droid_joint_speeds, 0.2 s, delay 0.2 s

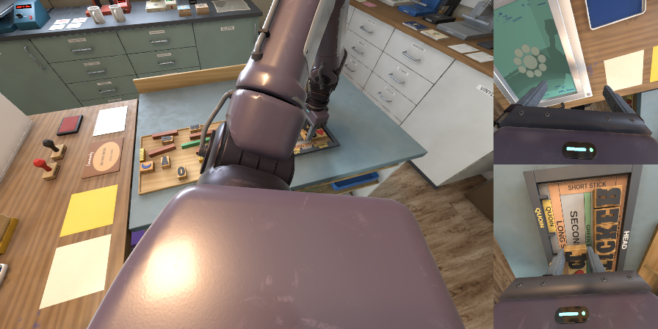R joints 21 136 -126 100 7 33 -133, -119 -629 906, 0 0 -100, 36 -93 0, 41. L joints 121 18 -115 90 -76 29 159, 507 70 1037, 0 0 -100, 0 -100 0, 110. Torso joints 721. Base. Head -85 53. Camera 60 -76 1423, 5 -59 -80, -100 -9 0

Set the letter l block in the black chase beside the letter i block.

[0.06, -0.03, -0.04, -0.04, -0.02, 0.01, -0.02, 0.49, 0.00, 0.00, 0.00, -0.01, 0.00, 0.00, -0.01, 0.00, 0.001, 0.000, 0.000, 0.00, 0.00, 0.00]
